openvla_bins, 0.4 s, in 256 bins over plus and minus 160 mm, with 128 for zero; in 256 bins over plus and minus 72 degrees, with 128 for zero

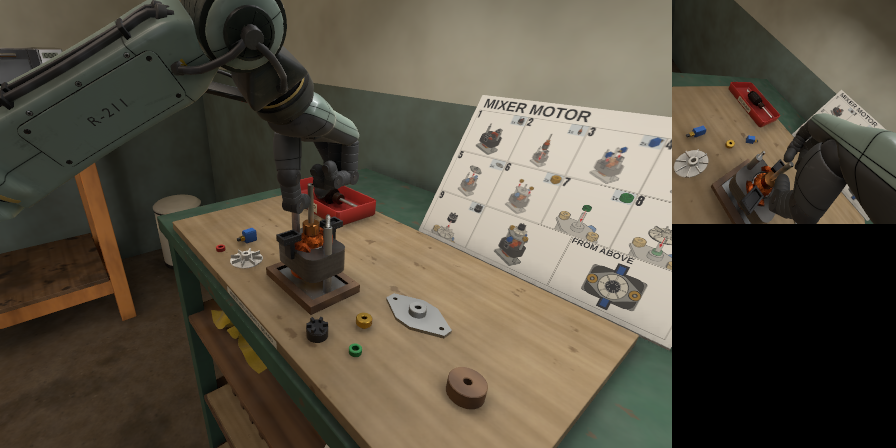R -30 -28 517, 3 87 49, 53 -43 74, 11, tips 22 35 128, 23 78 131, 8 52 89, -14 48 79. Camera 350, 2 -90 -43

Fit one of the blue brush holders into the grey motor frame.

128 109 119 128 128 128 24 128 128 128 128 128 128 128 128 128 128 128 128
